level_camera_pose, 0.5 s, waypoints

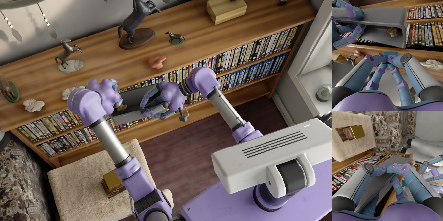R -133 1420 612, -83 48 -28, -54 -59 60, 2, tips 0 -12 177, 9 -2 175, -2 10 178, -10 0 179. L -253 1331 652, 16 83 53, -48 54 -70, 0, tips 0 10 177, 9 0 178, 0 -10 178, -9 0 177. Camera 2257, -3 92 40, 100 4 0
R467855403417548472446441560002t500500500i500500500m500500500r500500500 L437833413516583553452554430000t500500500i500500500m500500500r500500500

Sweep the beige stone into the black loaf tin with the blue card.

R467855403416547473447439559000t496522485i464502468m508455457r544501460 L440833412522585548446552434000t501476483i459497466m503538469r543499458
